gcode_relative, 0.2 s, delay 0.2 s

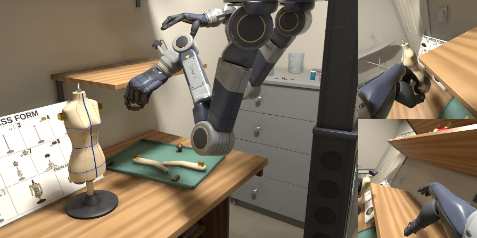R 484 -97 465, 38 55 -74, 57 49 66, 96, tips 15 -12 123, 21 106 124, 4 106 125, -13 107 122, -28 104 102. L 442 228 282, 40 -2 -92, -31 -95 -11, 19, tips 15 -23 124, 15 -68 125, 6 -45 63, -10 -43 56, -21 -42 51. Base. Camera -227 1043 560, 51 -81 -30, -85 -52 -3

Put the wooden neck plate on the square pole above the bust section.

T1 G91 G1 X-0.2 Y-0.3 Z0.1
T2 G91 G1 X-1.4 Y13.8 Z16.1 A-0.6 B-0.1 C3.4 S4.1
T2 M100 (thumb) -0.1 -2.6 -1.0
T2 M100 (index) 0.3 2.6 -0.9
T2 M100 (middle) 0.0 0.0 0.1
